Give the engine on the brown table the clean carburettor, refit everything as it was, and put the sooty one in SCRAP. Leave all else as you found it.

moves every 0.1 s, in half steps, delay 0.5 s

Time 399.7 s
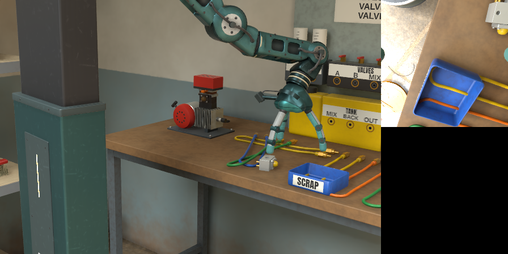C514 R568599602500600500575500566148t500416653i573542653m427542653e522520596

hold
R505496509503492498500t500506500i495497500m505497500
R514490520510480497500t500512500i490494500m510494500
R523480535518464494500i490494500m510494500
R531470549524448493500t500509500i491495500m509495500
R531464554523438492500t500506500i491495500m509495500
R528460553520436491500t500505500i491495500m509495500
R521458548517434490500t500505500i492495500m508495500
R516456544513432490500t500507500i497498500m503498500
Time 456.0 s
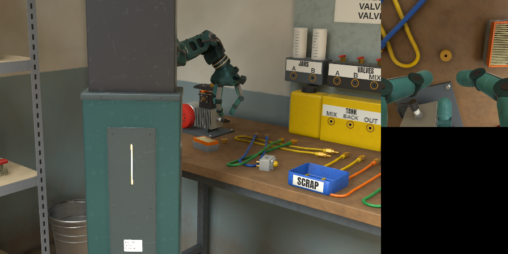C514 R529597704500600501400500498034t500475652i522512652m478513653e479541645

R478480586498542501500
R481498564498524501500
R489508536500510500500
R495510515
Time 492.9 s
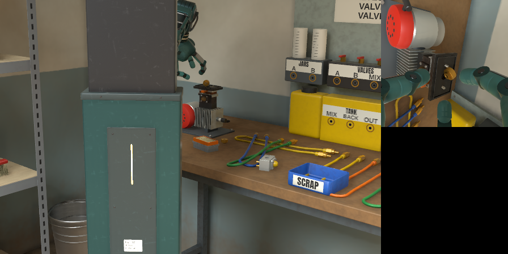C514 R502569731536575555578444526042t500471653i526515653m474515652e475542645

R515498519480584521500
R515498519480586518500
R515500519478586515500
R515500519479586512500
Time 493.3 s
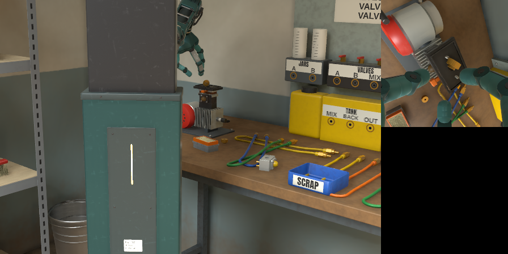C514 R505569734538590523592467478042t500471653i526515653m474515652e479537658

R517498518483586507500
R520500519488586503500
R522504522491586501500
R523510524494578501500
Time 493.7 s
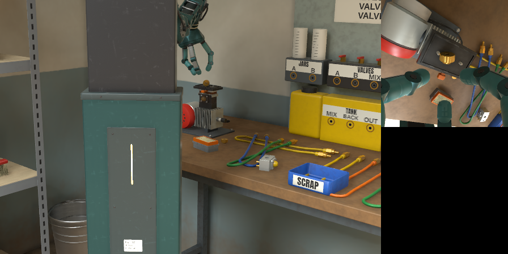C514 R508569737528595487567472431042t500471653i526515653m474515652e483528671

R517522518496556500500
R510530510497532499500
R505520504500514500500
R501506502
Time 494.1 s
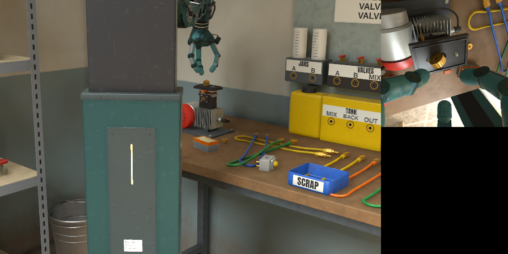C514 R512569741507593464516463408042t500471653i526515653m474515652e488517682

hold
hold
Rt500505502
Rt500509500
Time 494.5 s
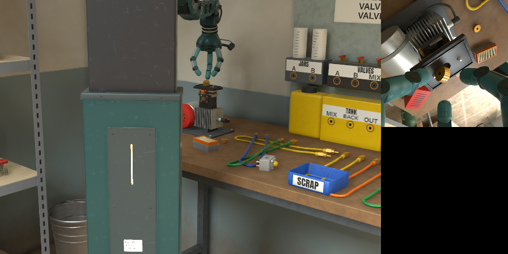C514 R515574744492592461483460410042t500471653i526515653m474515652e492507689

Rt500517493
Rt500517492
Rt500516491
Rt500515490
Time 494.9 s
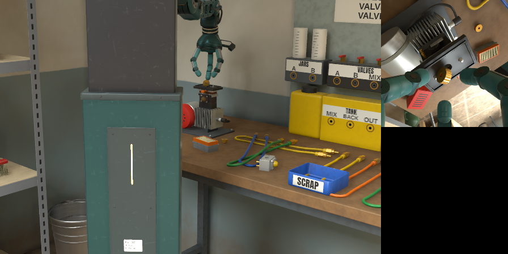C514 R515574744492592461483461410042t500471653i526515653m474515652e492507689

Rt500514489
Rt500513489
Rt500511491
Rt500509493
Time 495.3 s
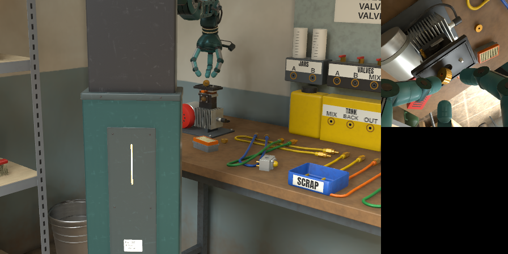C514 R515574744492592461483461410030t500489647i526515653m474515652e492507689

Rt500509490
Rt500510491
R500502500t500509491
R500512500t500509490
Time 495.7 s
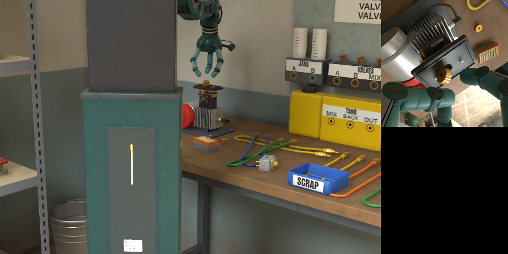C514 R515574744492592461483461410026t500504636i526515653m474515652e492507689

R500522500t500508490
R500528500t500506491
R498526501t500504493
R498520501502500499500t500502495
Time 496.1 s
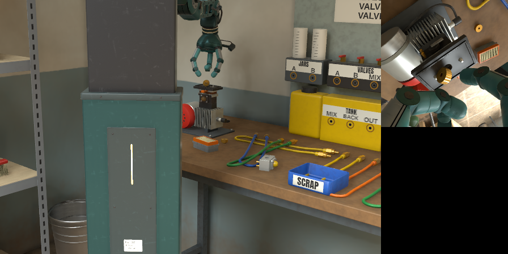C514 R515574744492592461483461410035t500518624i526515653m474515652e492507689

R501514502t500501496
R500510500t500501496
hold
Rt500501499
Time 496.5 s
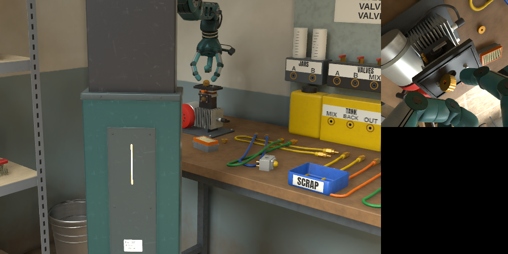C514 R515578744492592461483461410041t500527614i526515653m474515652e493506690

hold
Ri496497501m504498501
hold
Rm504498501
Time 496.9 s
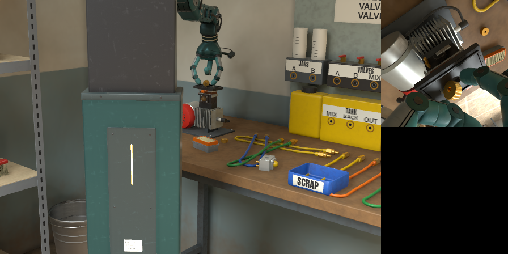C514 R514581744493592462483461409042t500529607i526515653m474515652e493505691

Ri496498501m504498501
Ri496498501m504498501
Ri495497500m504498501
Ri494497499m505497500
Ri494496499m506497499
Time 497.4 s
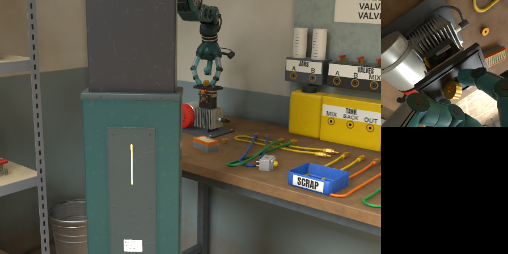C514 R514582744493592462483461409039t500530607i523513654m477513653e493505690

Ri494497499m507496498
Ri494496499m507496498
R500502500i493496498
hold
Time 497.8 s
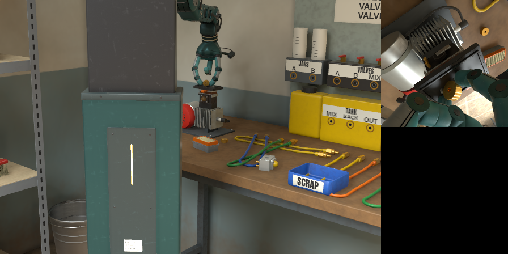C514 R514581744493592462483461409033t500530606i519511654m481511654e493505690

hold
R500494500
R500486500m506497498
R501476502m506497498
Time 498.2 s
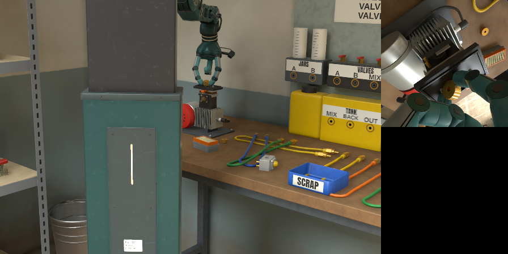C514 R514581744493592462483461409030t500530607i518510655m483510654e493505690

R497474499500498500500m506497498
R483478487502494499500
R466484473506490499500
R448490461509486499500
R435494452513484499500
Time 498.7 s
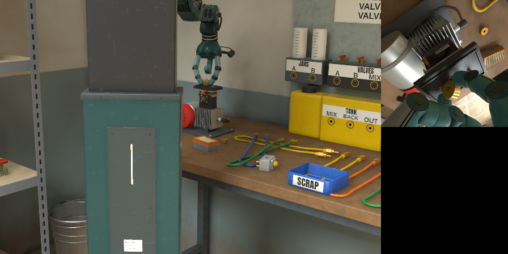C514 R515580744493592462483461409030t500530607i517510655m483510655e493506690

R429498444515480498500
R427500441518480499500
R425502442522480501500
R427506441524480502500
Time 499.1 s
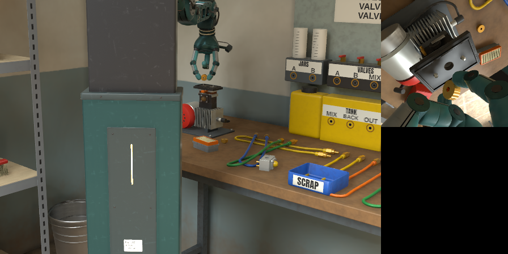C514 R511575742495593464486464408030t500530606i517510655m483510655e489515684

R428514440527478503500
R429522441530480504500
R433534444533480504500
R437542446535480508500
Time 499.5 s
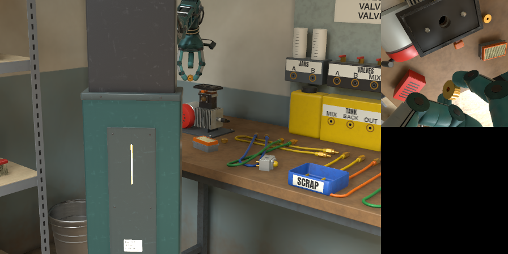C514 R499574733500596473496473404030t500530607i517510655m483510655e480531668

R443552450538478510500
R451560454541478511500
R460566458540480514500
R468566465538482515500
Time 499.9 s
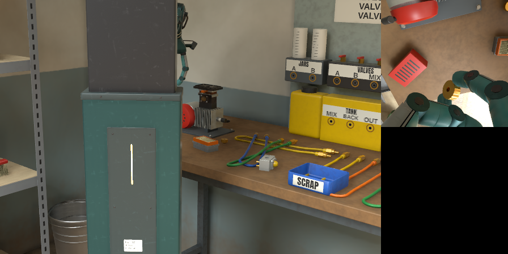C514 R483577720501600495513495401030t500530606i517510655m483510655e471542645

R476566470538484515500
R481564474537486516500
R483562478537486516500
R486562483538484518500
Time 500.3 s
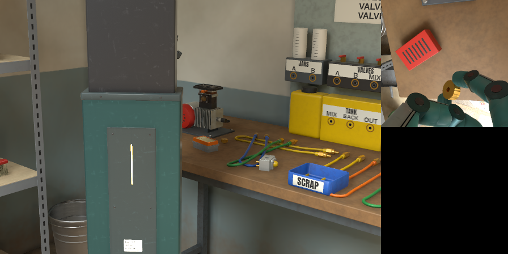C514 R470587710494597522528523407030t500530607i517510655m483510655e466545617

R489562485538484518500
R494558490536488519500
R498552492530490515500
R501546495523492512500
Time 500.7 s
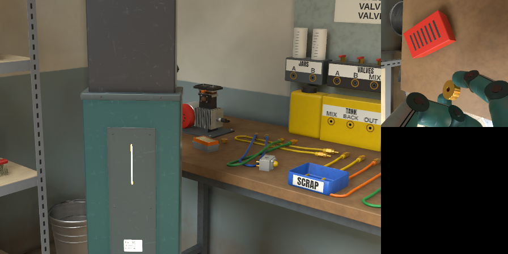C514 R464601704480587545534550420030t500530606i517510655m483510655e460542604

R501536497513494506500
R499526498
R497516499
R497508499498500501500
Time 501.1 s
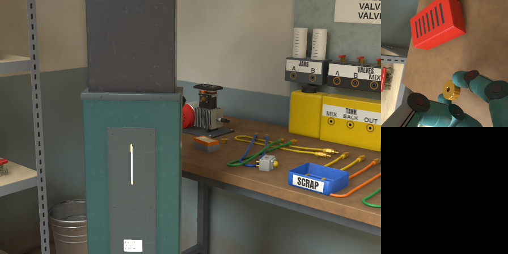C514 R461613701464569563533573440030t500530607i517510655m483510655e460544612

hold
hold
Ri505503500m495503500
hold
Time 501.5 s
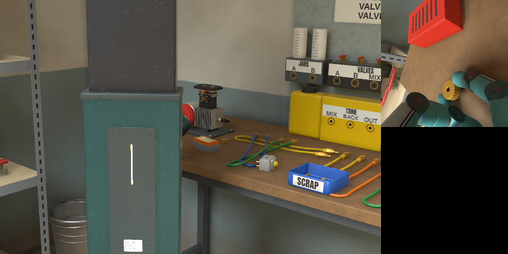C514 R461621700458559569531581450030t500530607i517510655m483510655e469545625

Ri504502499m496502499
Ri505503500m495503500
Ri507504501m494504501
Ri508504502m493504502
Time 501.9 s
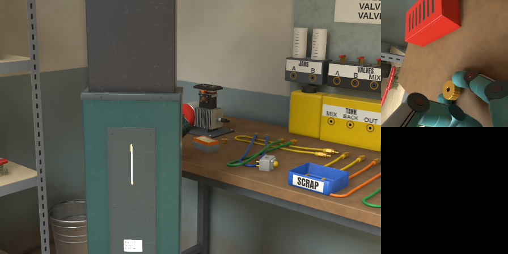C514 R461622700458559569531581450030t500530606i517510655m483510655e470545626

Ri506503502
Ri503502502m496502502
Ri501500502m498501502
Ri499499501m500500501
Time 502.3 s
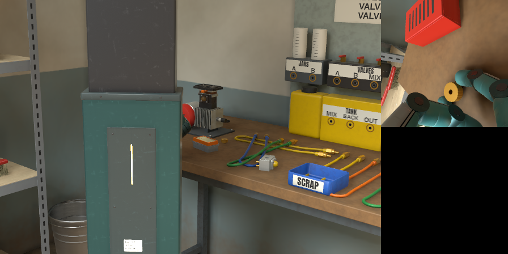C514 R461622700458559569531581450036t500530607i521512654m479512654e469545626

Ri498499501m501500501
hold
R500502500
R500496500i502501500m499501500
R500486500499498498500i504502499m498501500
R498476501492498493500i504502499m498501499
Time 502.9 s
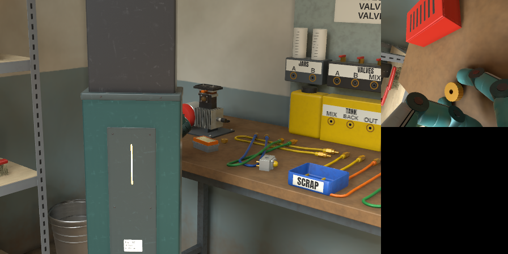C514 R461621700458559569531581450039t500530607i523513656m477513656e469545626

R498468504482498489500i504502499m497502499
R493460504471492482500i503502499m496502499
R495456507462482474500i502501499m497502499
R497456511458472467500i501500499m499501499
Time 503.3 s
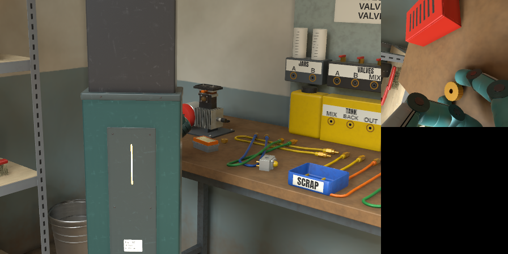C514 R461621700458559569531581450036t500530606i521512656m478513656e469545625

R497460511458466464500i500500499m500500499
R496468509464466465500i499500498m501500498
R497476506470470469500
R498486504479480480500i500500499m500500499
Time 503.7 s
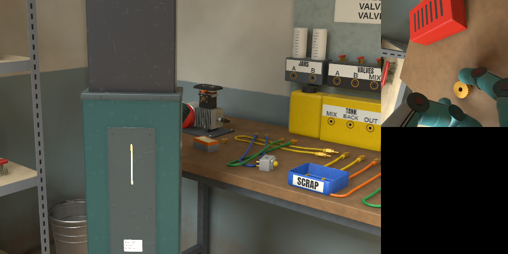C514 R460615700460570559539571441042t500530607i525514655m475514655e461544615

R500494500491492492500
hold
R501500497500500500500
hold
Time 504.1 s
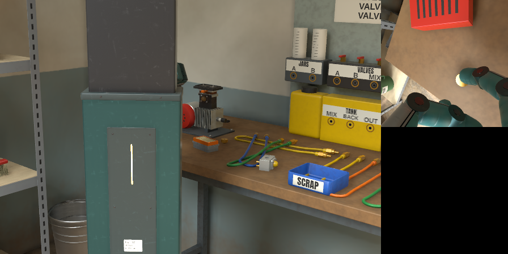C514 R459608701472592528567540437043t500530606i525515653m475515653e464545615

Rt500496508i495497500m505497500
R498488501500498500500t500462540i497498500m503498500
R500468500500492500500t500445543i502501500m498501500
R505444504508476498500t500440534i509505500m491505500
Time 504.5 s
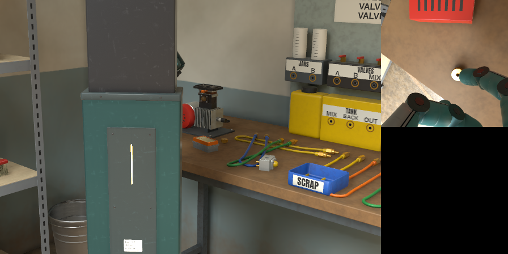C514 R459606701479596517575527440042t500530607i525515652m475515652e466545619

R511428507516458495500t500457512i514508500m486508500
R517430509533444490500t500471503i516509500m484509500
R521442509549438485500t500480500i515509500m485509500
R524454509554438478500t500488500
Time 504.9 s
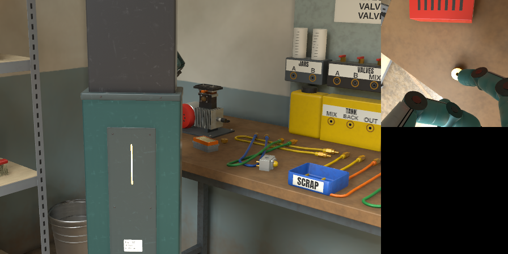C514 R459605701479596517576527441034t500523619i523513652m477513652e466545619

R526460513550440471500
R529464518547444461500
R533468521548448454500
R535474521540452449500
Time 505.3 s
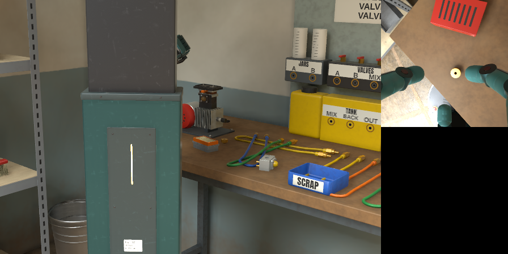C514 R461592703477594524589530467063t500460652i534520653m466520653e466545622

R538480522528454445500
R540482525521458440500
R540486525518460439500
R539490528512462437500
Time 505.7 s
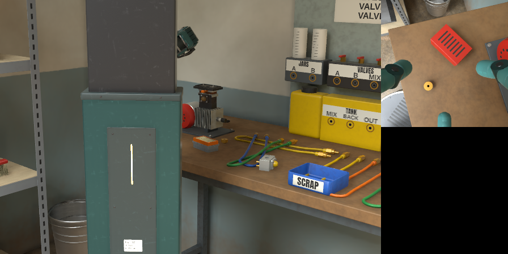C514 R467583706480585548598513518086t500449652i544525652m456525652e467545623

R541494527508462438500
R541498527501464437500
R543500526496464437500
R543500526491464440500
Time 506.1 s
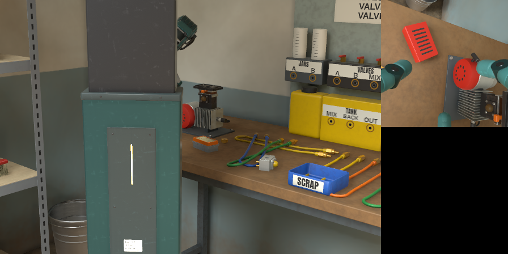C514 R475578711493577563582469547086t500448652i544526652m456526652e468545625

R544498528486462443500
R544498528479460447500
R544498528476458449500
R544500528468454456500
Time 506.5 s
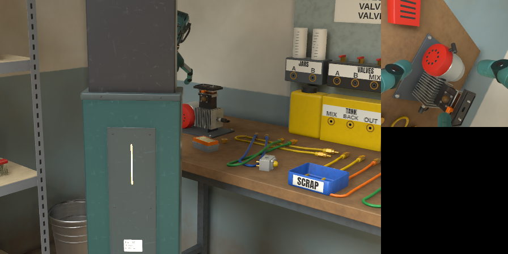C514 R484577717508573568545436563086t500448652i544526652m456526652e469545629

R545498530460452463500
R547498533451448471500
R548498535444444479500
R549498534442450492500
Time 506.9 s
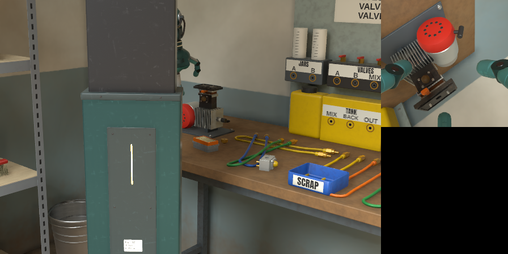C514 R494576722519573565497434575086t500448652i544526652m456526652e470544637

R548498532446460503500
R547498533449466511500
R542502529454474513500
R534510522463484512500
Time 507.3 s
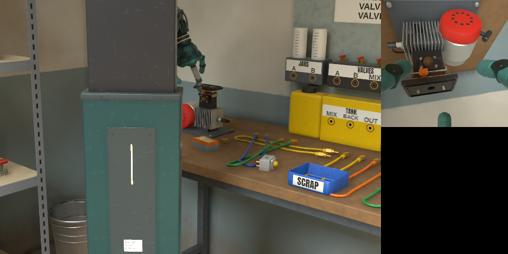C514 R503576728519584550454462580086t500448652i544526652m456526652e472540651

R520512511477492508500
R508506502
hold
hold
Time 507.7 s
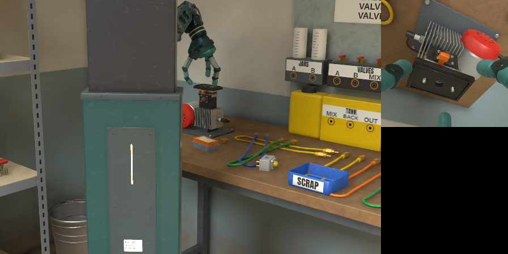C514 R513577735507598518429492570086t500448652i544526652m456526652e480527673

hold
hold
R501502502
R499502503
